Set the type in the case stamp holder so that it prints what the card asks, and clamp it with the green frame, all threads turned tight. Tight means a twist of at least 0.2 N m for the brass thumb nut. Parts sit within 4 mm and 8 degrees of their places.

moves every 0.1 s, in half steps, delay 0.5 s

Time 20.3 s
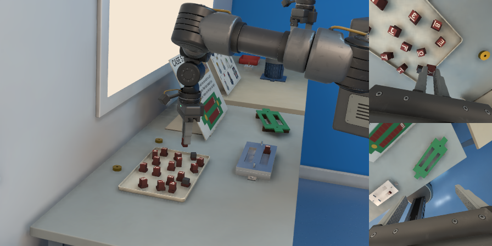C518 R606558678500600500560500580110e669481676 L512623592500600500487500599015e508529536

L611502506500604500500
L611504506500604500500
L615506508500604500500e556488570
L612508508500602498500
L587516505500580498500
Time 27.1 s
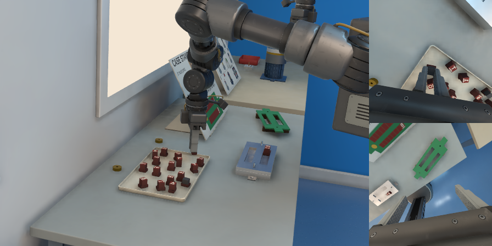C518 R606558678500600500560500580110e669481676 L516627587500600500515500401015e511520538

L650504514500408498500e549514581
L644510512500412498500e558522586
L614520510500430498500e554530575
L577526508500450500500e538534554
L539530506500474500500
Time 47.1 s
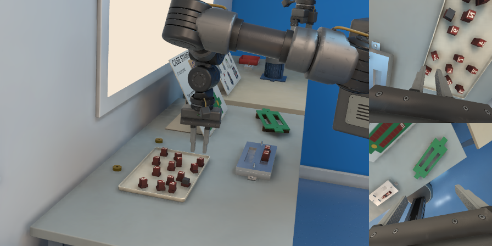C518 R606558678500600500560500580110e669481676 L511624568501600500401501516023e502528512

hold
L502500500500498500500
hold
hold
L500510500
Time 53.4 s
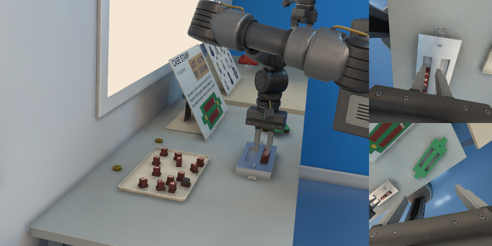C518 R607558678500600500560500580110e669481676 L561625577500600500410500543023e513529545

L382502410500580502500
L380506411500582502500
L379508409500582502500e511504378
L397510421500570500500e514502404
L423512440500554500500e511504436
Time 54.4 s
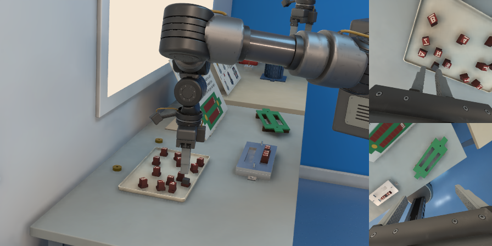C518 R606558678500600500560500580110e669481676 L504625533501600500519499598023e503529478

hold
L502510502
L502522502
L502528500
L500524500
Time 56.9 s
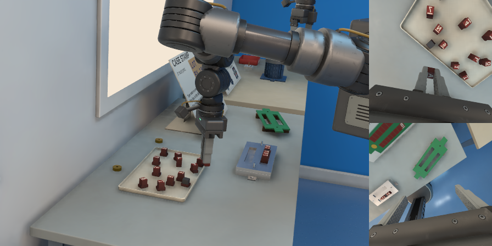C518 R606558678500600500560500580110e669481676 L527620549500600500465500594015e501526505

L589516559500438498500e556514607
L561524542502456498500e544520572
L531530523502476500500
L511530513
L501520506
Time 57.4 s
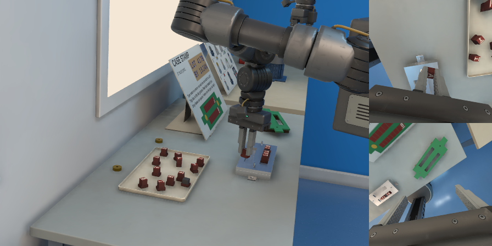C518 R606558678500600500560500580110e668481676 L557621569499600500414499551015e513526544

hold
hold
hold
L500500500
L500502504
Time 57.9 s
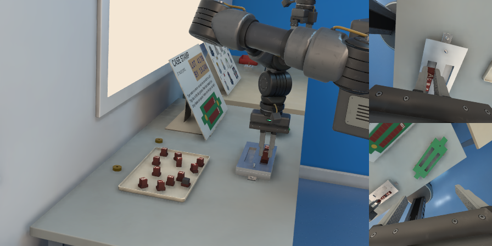C518 R606558678500600500560500580110e669481676 L568628578500600500403500526015e519532555

L501506506
L500508504
L500510502
L500510502
L500508500
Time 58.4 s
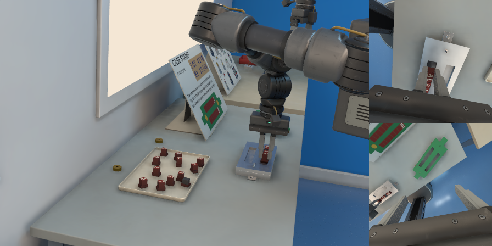C518 R606558678500600500560500580110e669481676 L568628578500600500403500526015e519532555

L500506500
L500504500
hold
hold
hold
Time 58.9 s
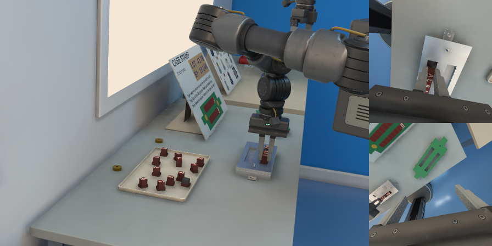C518 R606558678500600500560500580110e669481676 L568630579500600500403500526015e519534555

L502500500500500500510
L500500500500500500508
hold
L500500498
L500488498
L500468500
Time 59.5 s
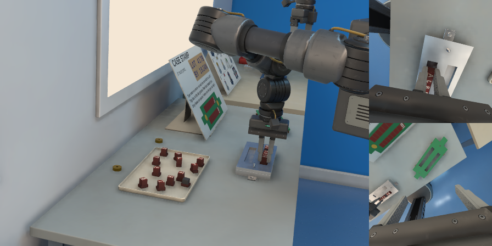C518 R606558678500600500560500580110e669481676 L568631579500600500403500526015e519535556

L491460495
L474472485
L442486466
L408490448
L386492436500498500500e438484374
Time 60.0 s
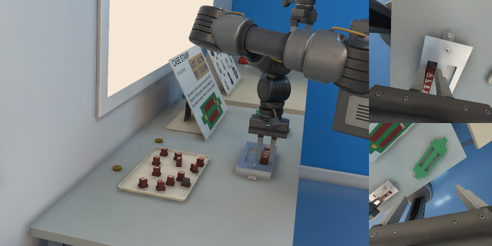C518 R606558678500600500560500580110e669481676 L568629579500600500403500526023e519533555

L380494431e442486359
L380496431500498500500e454492358
L382498430500498500500e467498359
L382500432e480498369
L382502432500498500500
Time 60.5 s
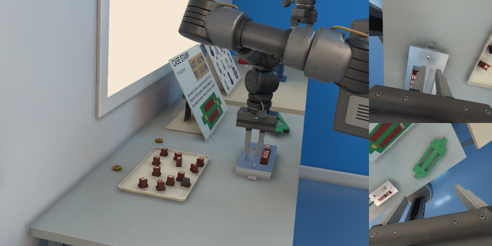C518 R606558678500600500560500580110e669481676 L552624570500600500403500526023e509528536

L382504432
L380508433498498502500
L397510441498498502500
L425512456
L455516475e502504480
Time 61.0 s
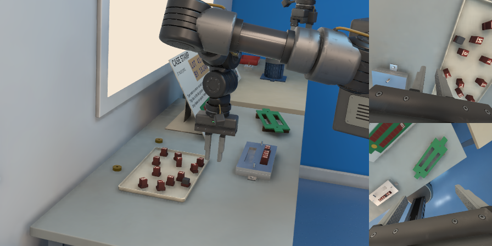C518 R606558678500600500560500580110e669481676 L522624553501600501403501524023e501527502

L481518490
L496514498
hold
hold
hold
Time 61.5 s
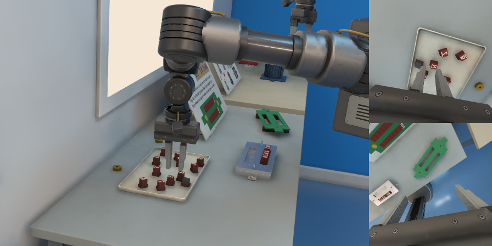C518 R606558678500600500560500580110e669481676 L499626539501600500403501523023e501530485

L500510502
L500522502
L500528500
L500526500
L500518500
L502510500500500500487
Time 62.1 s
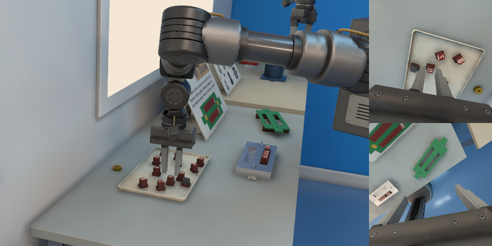C518 R606558678500600500560500580110e669481676 L499628539500600500403500523023e501531486

hold
hold
hold
hold
hold
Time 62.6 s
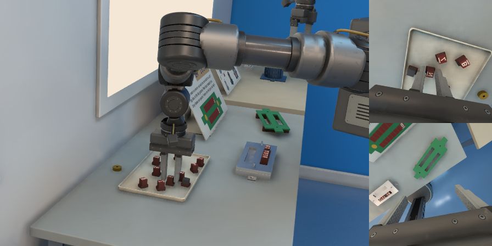C518 R606558678500600500560500580110e669481676 L499634539500600500403500523023e501534487

L500494500
L500472500
L504450502
L521444512
L549452523
L587464543e499472548
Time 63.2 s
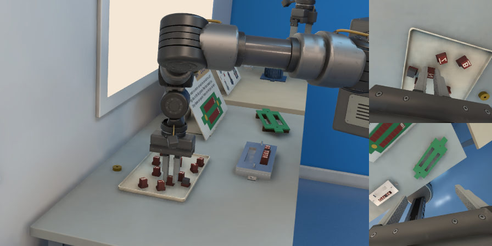C518 R606558678500600500560500580110e669481676 L499634539500600500403500523015e501534487

L621472561500502500500e499472583
L638484569
L643492571500502498500
L642500569500502498500
L640502569500504498500e533498659
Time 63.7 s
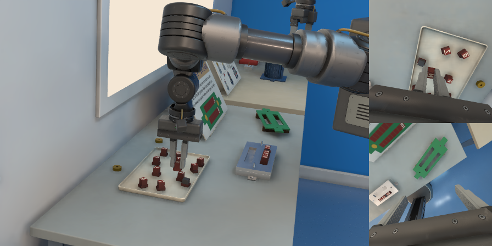C518 R606558678500600500560500580110e669481676 L508623544500600500403500523015e501527490

L640506567e550500666
L638510567e564506662
L612518552
L578526536
L538530520502502498500
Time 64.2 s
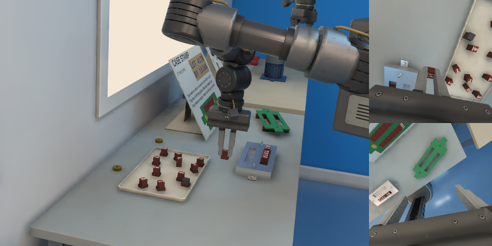C518 R606558678500600500560500580110e669481676 L542621561499600500403499525015e504525523

L511530511
L501520506
hold
L500500502
hold
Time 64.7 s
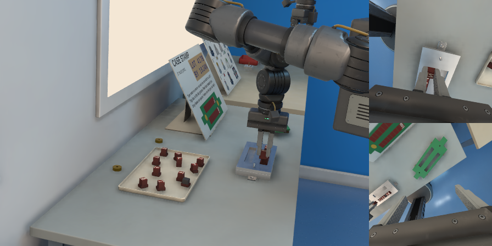C518 R607558678500600500560500580110e669481676 L567625573500600500403500526015e517529551

hold
L498502500
L500504504
L501506508
L503508506
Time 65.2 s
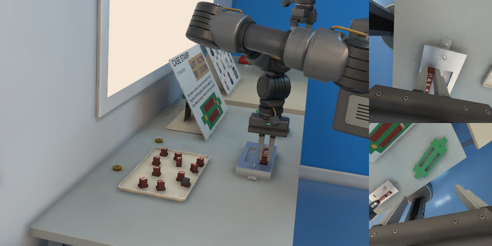C518 R607558678500600500560500580110e669481676 L567628574500600500404500526015e517532552

L500510502
L500510498
L500508498
L500506498
L500504500
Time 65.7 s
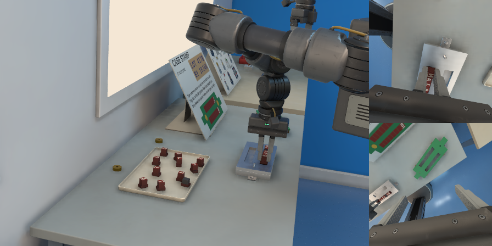C518 R606558678500600500560500580110e669481676 L567629575500600500404500526015e517533553

hold
hold
hold
L500500500500500502510
L500500500500500502508
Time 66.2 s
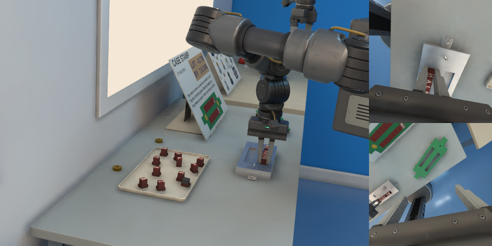C518 R606558678500600500560500580110e669481676 L567631575500600500404500526015e517535553

hold
hold
L500488500
L500468498
L490462499500506500500
L472472499500518498500
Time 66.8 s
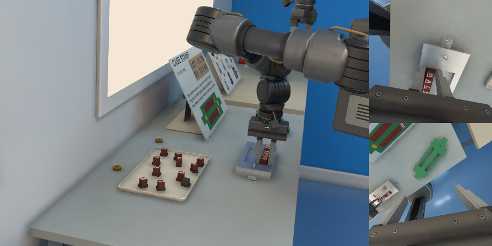C518 R606558678500600500560500580110e669481676 L567631575500600500404499526025e517535553

L439484499500538498500
L403488496500558500500
L379490495500572500500e456480408
L371494494500578500500e462482410
L373498496500580500500e471486423
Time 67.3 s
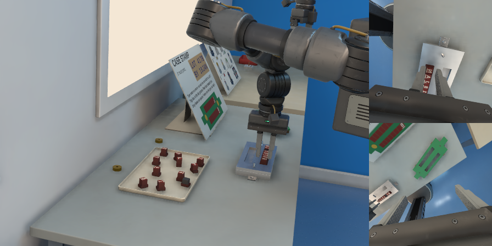C518 R607558678500600500560500580110e669481676 L565625575500600500405500531023e516530550

L371500496502582502500e478488430
L373504498502580502500
L371508496500582502500
L389510496500572502500
L415514495500554502500
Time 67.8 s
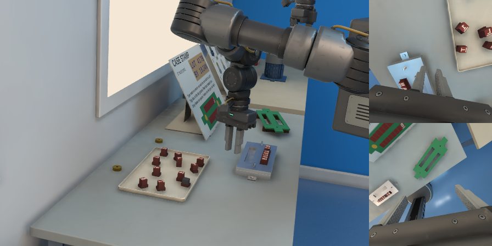C518 R606558678500600500560500580110e669481676 L536623574501600500438501579023e506526529

L452516499500532502500
L480518500
L496514500500504500500
hold
L502502500
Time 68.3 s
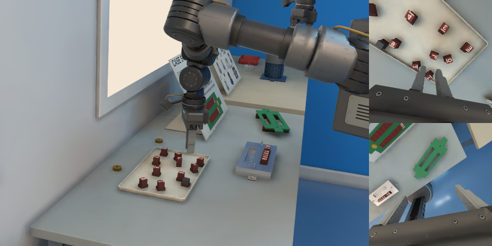C518 R606558678500600500560500580110e669481676 L508625573500600500495500600023e504525520

hold
hold
L502510502
L502522500
L500528500
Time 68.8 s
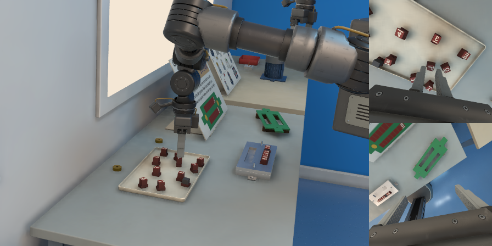C518 R606558678500600500560500580110e669481676 L505628573500600500502500600023e503527520

L500526500
L500516500
L500510500500500500487
L500502500
hold
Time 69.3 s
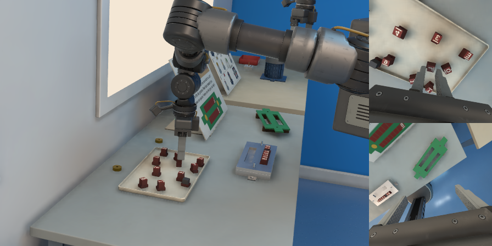C518 R606558678500600500560500580110e669481676 L506632573500600500502500600023e503530521

hold
hold
hold
L500496500
L500474500
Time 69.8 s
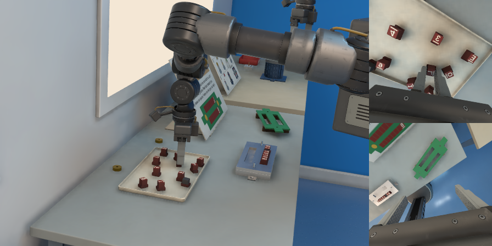C518 R606558678500600500560500580110e669481676 L506634573500600500502500600015e503532522

L504450502500502500500e503460494
L519442508500516500500
L540450520500536500500
L575462540500568500500
L603472555500594500500
L618484564500606500500e540470590
L622492563500608500500
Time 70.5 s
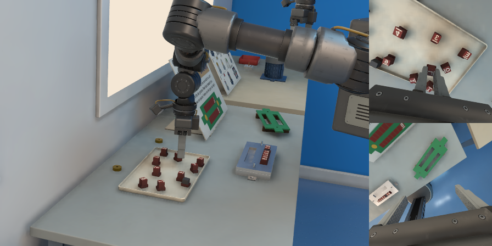C518 R606558678500600500560500580110e669481676 L507627573500600500505500600015e504525521

L622498563500610500500
L621502561500610498500
L619506561500610498500e569490599
L613510560500604498500
L592518548502584500500
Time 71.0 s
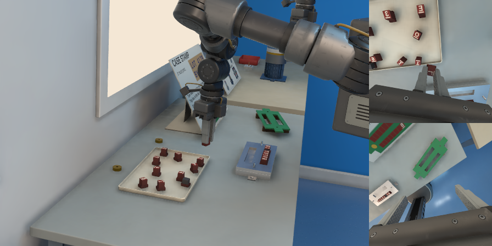C518 R606558678500600500560500580110e669481676 L531620586500600500573500569015e512518538

L564526533502556500500
L532530519502530500500
L511530511
L498520504
L498508502
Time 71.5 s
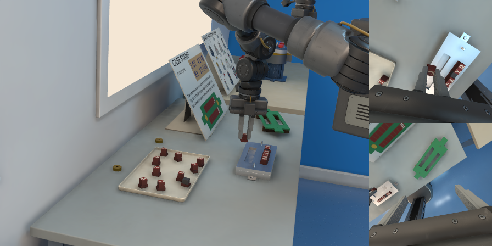C518 R607558678500600500560500580110e668481676 L559622601500600499599500487015e528517562

hold
hold
hold
L500500500
L500504504
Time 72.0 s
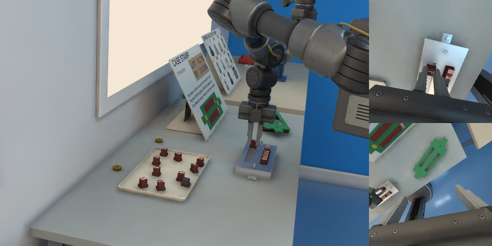C518 R606558678500600500560500580110e669481676 L563628604500600500596500474015e531521566

L503506508
L503510506
L500510502
L498510500
L500510502
L500508502
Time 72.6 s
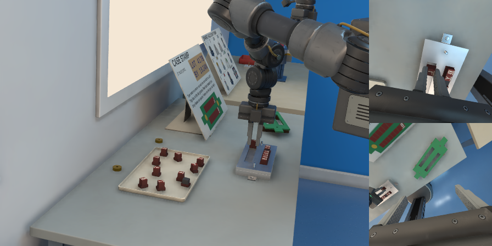C518 R606558678500600500560500580110e669481676 L563629604500600500597500474015e532522567

hold
hold
hold
L502500502500500500510
L502500502500500500508
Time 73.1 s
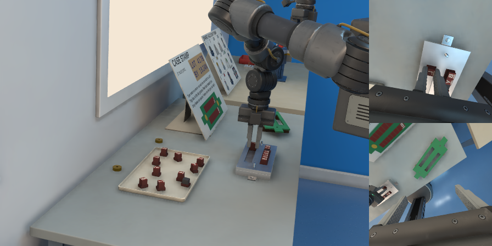C518 R606558678500600500560500580110e669481676 L563631605500600500597500474015e532524568

hold
hold
hold
L500500498
L500488498
L500468498
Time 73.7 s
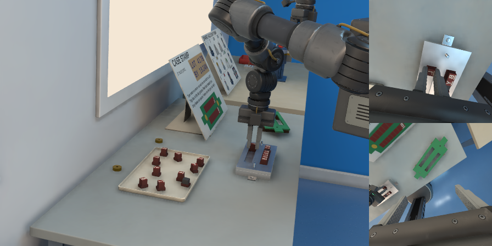C518 R606558678500600500560500580110e669481676 L563631605500600500597500474023e532524568

L492460497500490500500
L475472491500472500500
L450486481500440498500
L420490470500408498500e445500442
L401492462500384500500
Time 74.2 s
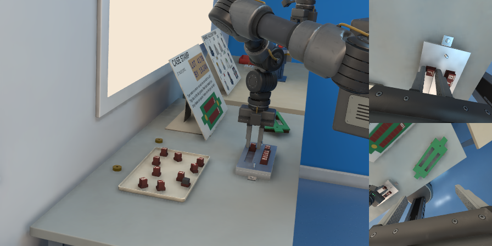C518 R606558678500600500560500580110e669481676 L563630605500600500597500474023e532522567

L395494459500376500500
L397496459500374500500
L397496461500376500500e452514427
L397500461498376500500e458514430
L397504461498376500500e463520434
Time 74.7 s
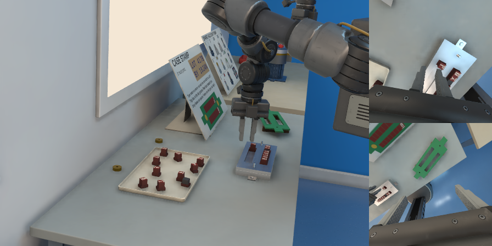C518 R607558678500600500560500580110e669481676 L552624601500600500598500521023e522520556

L395506459498374500500e467524437
L397508461500376502500e471528441
L410510466500392502500e479524452
L433512473500418500500
L460514484500450500500
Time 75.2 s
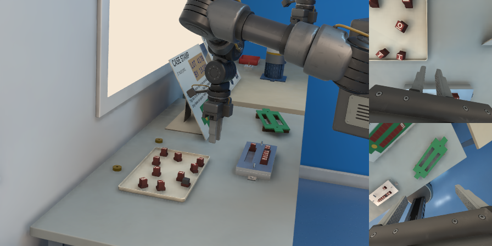C518 R606558678500600500560500580110e669481676 L526623591501600500526500596023e510525538

L485518494
L498514500
L500508502498500502500
hold
L502500500500500500500
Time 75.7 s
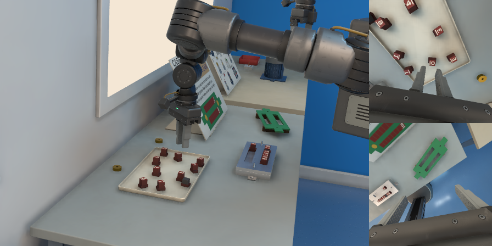C518 R606558678500600500560500580110e669481676 L504626583501600501441500581023e505531527

hold
hold
L500512500
L502522500
L502528500
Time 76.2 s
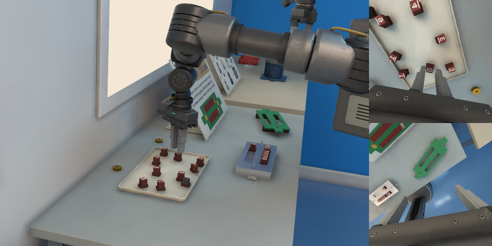C518 R606558678500600500560500580110e669481676 L503628582500600500437500577023e505532527

L500524500
L498518500
L500510500500500500487
hold
hold
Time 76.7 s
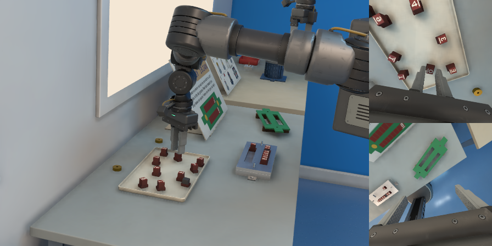C518 R606558678500600500560500580110e669481676 L503631582500600500437500577023e505535528

hold
hold
hold
L500496498
L500474498
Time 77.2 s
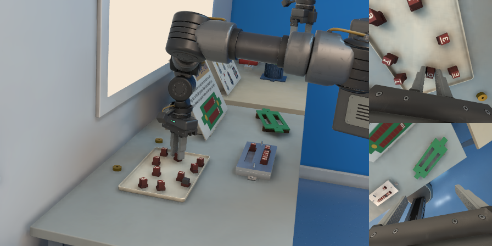C518 R606558678500600500560500580110e669481676 L503634582500600500437500577016e505537528

L502450500
L519442506500494500500
L544450513500486500500
L577464522500476500500e511476523
L604472531500470500500e519480544
L621484535498466498500e527478561
L625492537500464498500e532488569
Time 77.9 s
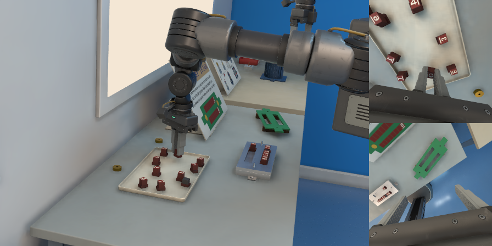C518 R606558678500600500560500580110e669481676 L503628582500600500436500577015e505532527

L623498535500462498500e534498571
L622502533500462500500e538508574
L620506533500462500500e547498579
L618510533500464498500e557498584
L593516526500470498500e547504565
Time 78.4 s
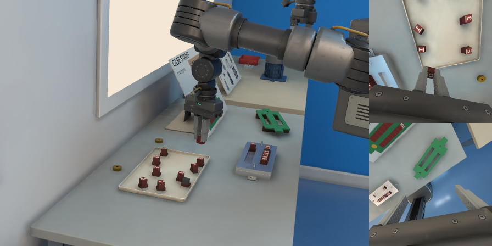C518 R606558678500600500560500580110e669481676 L526621589500600500420500560015e509527538

L566526519500480498500
L534532512500490500500
L511530509500496500500
L500520504
hold
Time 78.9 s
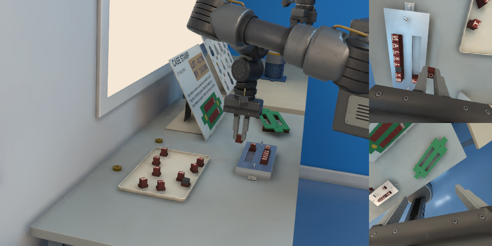C518 R606558678500600500560500580110e668481676 L555622597500600500406500533015e521527557

hold
hold
L500500502
L501502506
L501506506
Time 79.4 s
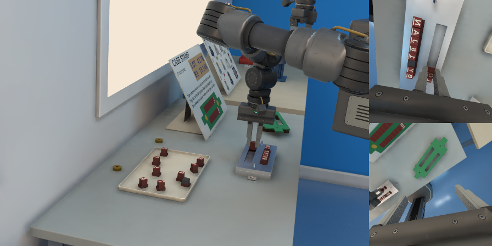C518 R606558678500600500560500580110e669481676 L562628600500600500403500526015e524532561

L500508504
L500510502
L500510502
L500508502
L500506500
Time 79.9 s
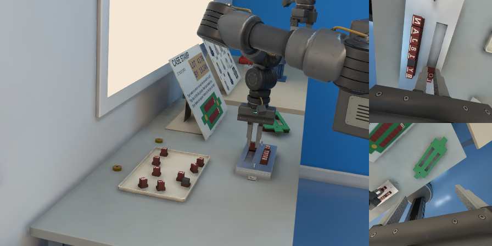C518 R606558678500600500560500580110e669481676 L562628601500600500403500526015e525532562

L500504500
hold
hold
hold
L502500500500500500510
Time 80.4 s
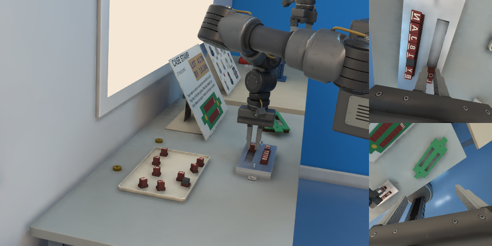C518 R606558678500600500560500580110e669481676 L562631601500600500403500526015e525534562

L502500500500500500508
hold
L500500498
L500488498
L500468498
L489460495502502500500
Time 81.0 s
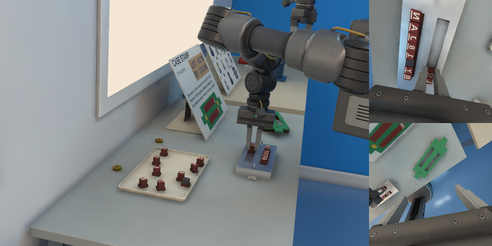C518 R606558678500600500560500580110e669481676 L562631602500600500403500526024e525534563

L474470485502504500500
L448484467500510500500
L416488451500514500500e452478433
L397490439500518500500
L390494432500520500500
